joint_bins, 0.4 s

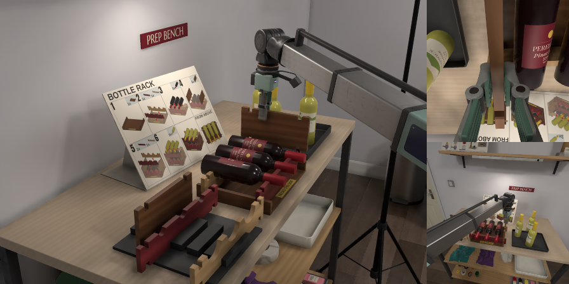R joints 35 100 198 198 1 -98 -34, 755 -479 166, 4 0 -100, 1 100 0, 11. Torso joints 612. Camera 244 817 642, 43 -82 -38, -88 -47 0

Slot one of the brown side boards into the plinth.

128 125 127 127 128 131 128 0 128
